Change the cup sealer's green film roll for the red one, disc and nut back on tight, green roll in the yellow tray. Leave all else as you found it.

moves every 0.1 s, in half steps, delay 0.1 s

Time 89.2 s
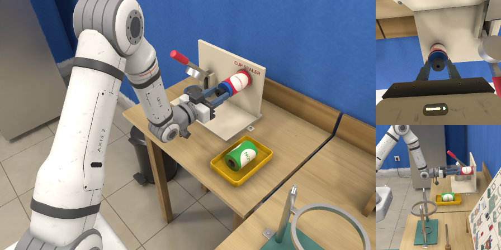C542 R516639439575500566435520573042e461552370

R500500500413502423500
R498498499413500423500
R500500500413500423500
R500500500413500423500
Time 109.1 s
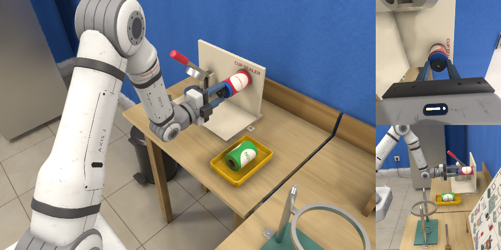C542 R517639440575500566492401509041e462552371

R500498500413500423500
R500498500413500423500
R500500500414500424500
R500500500414502424500
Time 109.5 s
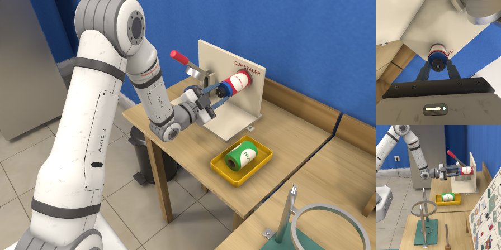C542 R517639440575500566446442561041e462552371

R500500500413502423500
R498500499413500423500
R500500500413500423500
R500498500413500423500
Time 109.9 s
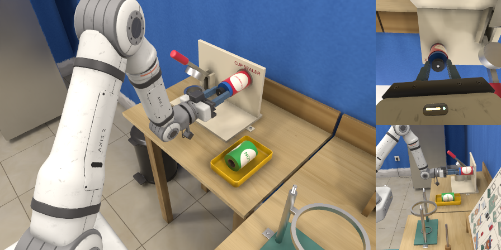C542 R517639440575500566435520573041e461552371

R500498500413500423500
R500500500413500423500
R500500500413500423500
R500500500413500423500
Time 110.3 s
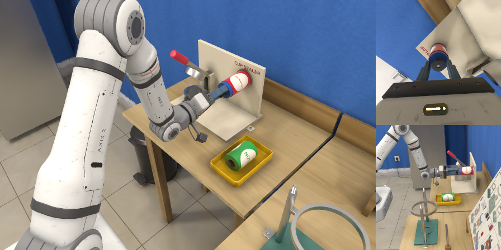C542 R517639440575500566472591531041e462552371

R500498497414500424500
R501500498414500424500
R500500500413500423500
R500500500414500422500
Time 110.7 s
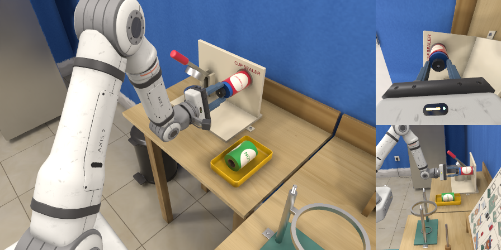C542 R517639439575500566519596478041e462552370

R500498500414500422500
R500500500419500428500
R500500500447500454500
R500500500479500481500
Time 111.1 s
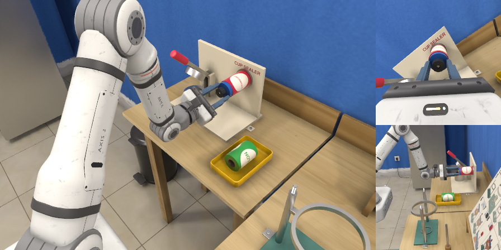C542 R517639440575500566559545433041e462552371

hold
hold
R498500499505500504460
R498500499512500511500
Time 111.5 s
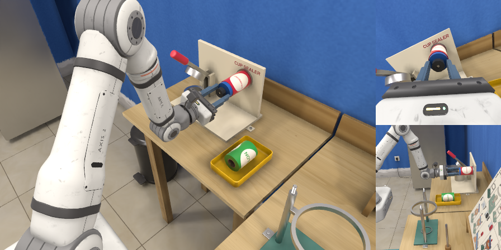C542 R517639440575500566562534429041e462552371

R500500500539500535500
R500498500568500559500
R500498500584500574500
R500498500587500577500
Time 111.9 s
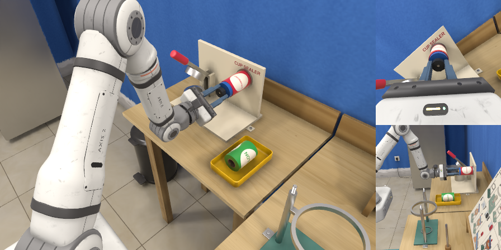C542 R517639440575500566551564442030e462552371

R500498500587500577500
R500498500587500577500
R500500500586500578500
R500500500586500578500
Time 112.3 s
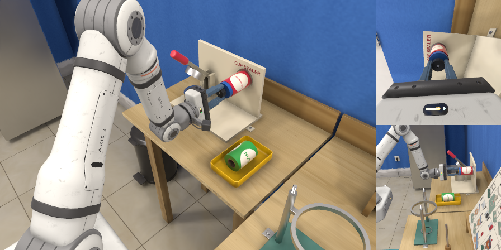C542 R517639440575499566504600497030e462552371

R500500500586500578500
R500500500586500578500
R500500500586500578500
R502500501586498578500
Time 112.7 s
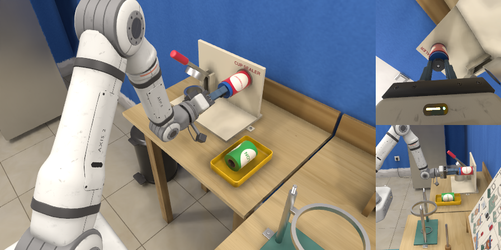C542 R517639440575499566454571553030e461552371

R502500501587498577500
R502500501587498577500
R500500500587498577500
R500500500587498577500
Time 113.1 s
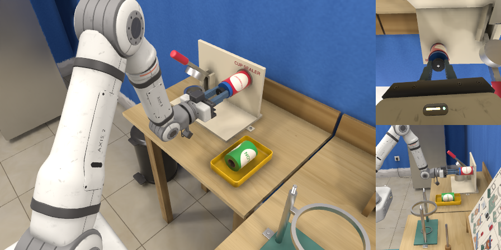C542 R517639440576500565435496576030e461552371

R499500502587498577500
R499500502583498573500
R499500502563498556500
R499500502542498537500
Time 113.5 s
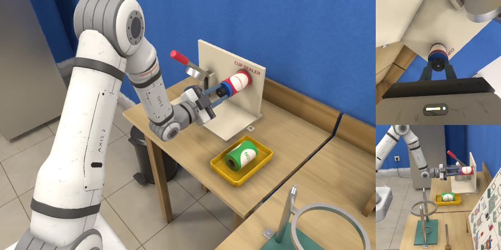C542 R517639440576500565457424550030e461552371

R499500502532498527500
R499500502531498526500
R499500502529498525500
R499500502529498525500
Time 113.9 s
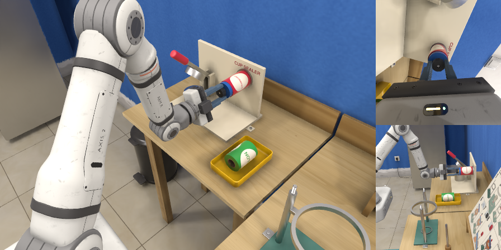C542 R517639440576500565478406526030e461552371

R500500500497500498500
hold
hold
hold
